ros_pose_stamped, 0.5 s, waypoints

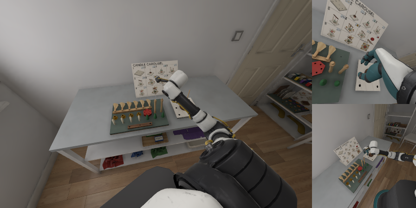R 463 -460 203, 5 3 -100, 75 -66 2, 31, tips 15 24 125, 24 70 125, 6 70 125, -10 40 66, -21 39 59. Base. Head -36 45. Camera 70 -54 683, 56 -41 -72, -59 -81 1
pose: {position: {x: 0.4630, y: -0.4601, z: 0.2029}, orientation: {x: -0.910, y: -0.413, z: -0.029, w: 0.001}}
gripper: {position: 0.0313}
thumb: {thumb_x: 0.0148, thumb_y: 0.0236, thumb_z: 0.1247}
index: {index_x: 0.0237, index_y: 0.0701, index_z: 0.1250}
middle: {middle_x: 0.0061, middle_y: 0.0698, middle_z: 0.1247}
ring: {ring_x: -0.0100, ring_y: 0.0402, ring_z: 0.0660}
little: {little_x: -0.0215, little_y: 0.0394, little_z: 0.0594}
base: {forward: 0.0000, left: 0.0000, turn_left: 0.000}
head: {pan: -0.626, tilt: 0.779}

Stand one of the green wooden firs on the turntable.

pose: {position: {x: 0.4555, y: -0.3643, z: 0.1568}, orientation: {x: -0.977, y: -0.207, z: -0.043, w: 0.006}}
gripper: {position: 0.0316}
thumb: {thumb_x: 0.0149, thumb_y: 0.0237, thumb_z: 0.1247}
index: {index_x: 0.0237, index_y: 0.0699, index_z: 0.1249}
middle: {middle_x: 0.0061, middle_y: 0.0697, middle_z: 0.1248}
ring: {ring_x: -0.0100, ring_y: 0.0402, ring_z: 0.0658}
little: {little_x: -0.0213, little_y: 0.0395, little_z: 0.0595}
base: {forward: 0.0001, left: 0.0001, turn_left: 0.000}
